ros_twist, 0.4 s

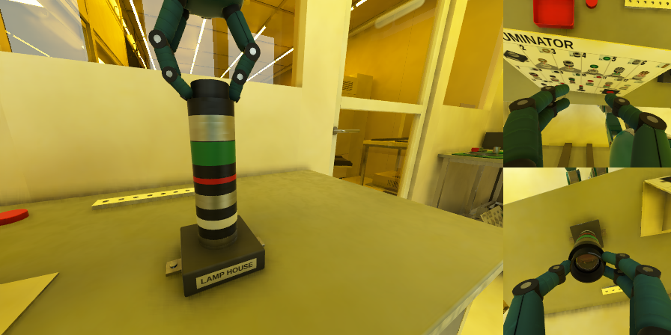R 426 -84 250, 0 -1 -100, 19 98 -1, 41, tips 0 -30 145, 12 29 147, -12 28 146. L 357 329 308, 24 0 -97, -1 -100 0, 52, tips 0 35 145, 12 -34 146, -12 -34 146. Base. Camera 191 -38 199, 89 -39 -22, -40 -91 0

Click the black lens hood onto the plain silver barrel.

right_twist: {linear: {x: 0.000, y: 0.000, z: -0.004}, angular: {x: 0.00, y: 0.00, z: 0.00}}
right_gripper: {position: 0.044}
right_thumb: {thumb_x: 0.000, thumb_y: -0.054, thumb_z: 0.014}
right_index: {index_x: 0.000, index_y: 0.048, index_z: 0.011}
right_middle: {middle_x: 0.000, middle_y: 0.036, middle_z: 0.007}
left_twist: {linear: {x: 0.000, y: 0.000, z: 0.000}, angular: {x: 0.00, y: 0.00, z: 0.00}}
left_gripper: {position: 0.052}
left_thumb: {thumb_x: 0.000, thumb_y: 0.000, thumb_z: 0.000}
left_index: {index_x: 0.000, index_y: 0.000, index_z: 0.000}
left_middle: {middle_x: 0.000, middle_y: 0.000, middle_z: 0.000}
cmd_vel: {linear: {x: 0.000, y: 0.000}, angular: {z: 0.000}}
